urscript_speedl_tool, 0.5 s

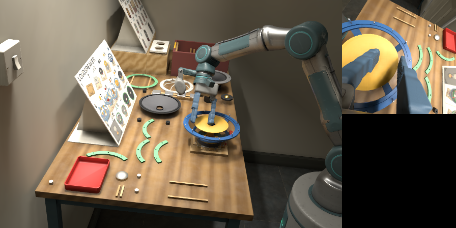R 141 655 1145, -15 78 -61, -99 -12 8, 47. Base. Camera 762, 4 49 87, 100 -8 0

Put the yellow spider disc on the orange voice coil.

speedl(in_tool([-0.020, -0.005, 0.024, 0.00, 0.03, 0.00]), a=5)
rq_move(124)
set_base([0.000, 0.000, 0.000])
